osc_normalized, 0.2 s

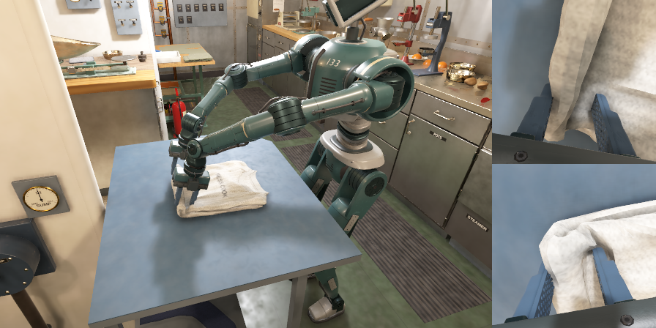R 630 -95 855, 32 0 -95, -95 -1 -32, 40. L 632 99 856, 33 0 -95, -95 -2 -33, 40. Base. Camera 652 917 1490, -24 -82 -52, -96 28 0

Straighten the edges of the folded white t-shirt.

[0.000, 0.000, 0.000, 0.000, 0.000, 0.000, 0.28, 0.001, 0.001, -0.006, 0.000, 0.000, 0.000, 0.28, 0.000, 0.000, 0.000]
